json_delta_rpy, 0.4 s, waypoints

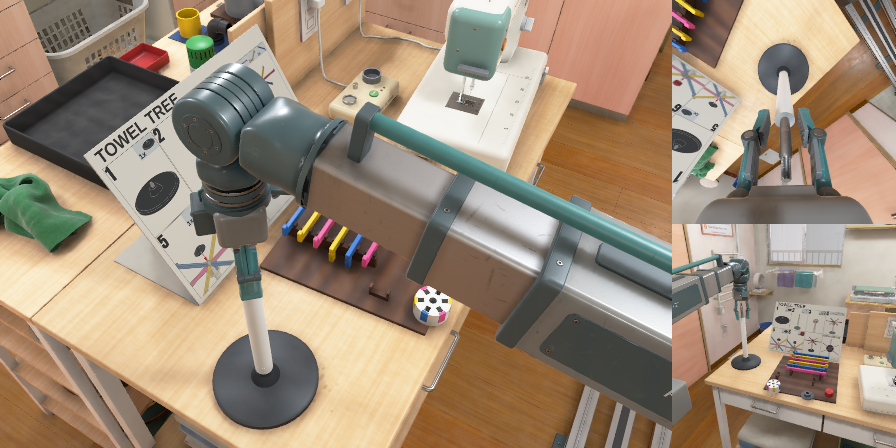R 657 21 261, 1 2 -100, -69 73 1, 36. Camera 360 331 808, 33 -58 -74, -87 -50 0

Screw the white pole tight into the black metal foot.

{"arm": {"position": {"x": -0.5, "y": -0.1, "z": -5.3}, "rotation": {"roll": -0.7, "pitch": 0.6, "yaw": -0.9}, "grip": 0.37}}
